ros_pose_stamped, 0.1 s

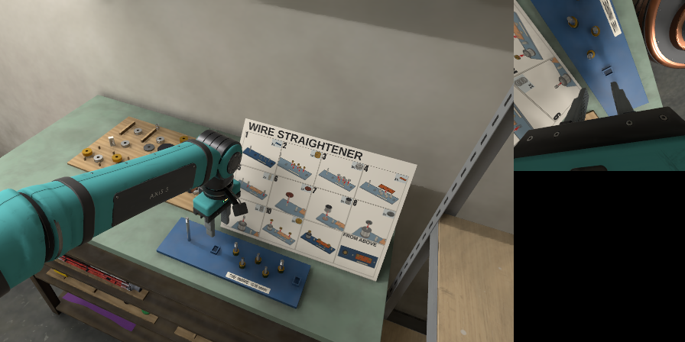R 514 -293 82, 0 0 -100, -80 61 0, 41. Camera -41 -347 763, 74 -4 -67, 1 -100 7
pose: {position: {x: 0.5142, y: -0.2926, z: 0.0822}, orientation: {x: 0.444, y: -0.896, z: 0.000, w: 0.001}}
gripper: {position: 0.0413}

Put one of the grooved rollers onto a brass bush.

pose: {position: {x: 0.5742, y: -0.2522, z: 0.0771}, orientation: {x: 0.437, y: -0.900, z: -0.002, w: -0.001}}
gripper: {position: 0.0456}
